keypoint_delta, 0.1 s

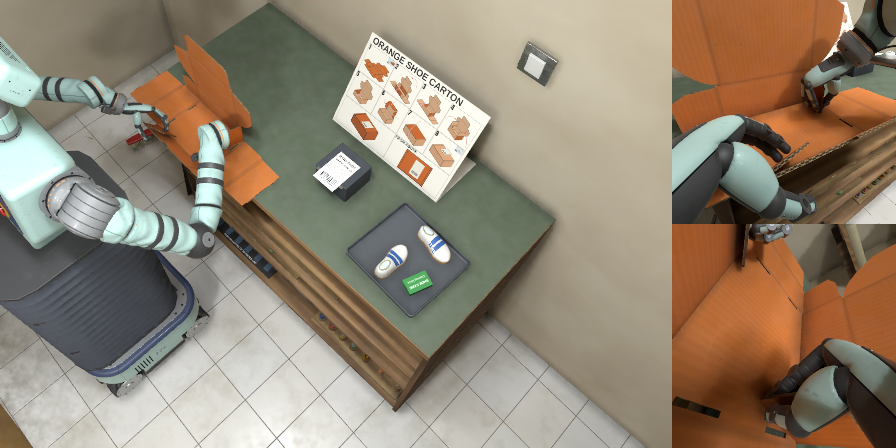R -283 1489 1061, 22 97 10, -35 -2 94, 0, tips 9 24 103, 17 33 102, 4 34 103. L -476 1456 1068, 40 74 -55, -81 0 -59, 49, tips 13 -9 104, 18 -70 105, 4 -70 106. Base. Camera 1503, 3 88 47, 100 -4 0

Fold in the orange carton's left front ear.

R503505499500501496496501505t507526490i498487492m501494497 L493492539515493496515494510t500500500i500500500m500501500 B500500500
